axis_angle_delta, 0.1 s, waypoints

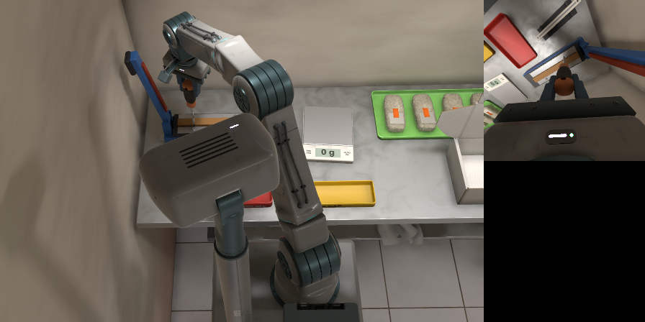R 552 282 1109, 4 2 -100, 44 90 3, 31. Base. Camera -448 110 2315, 54 2 -84, 0 -100 -3

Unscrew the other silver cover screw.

position: 0.0 0.0 0.0; rotation: 0.02 0.04 -1.00 40.6; gripper: 2.2
base: 0.0 0.0 0.0
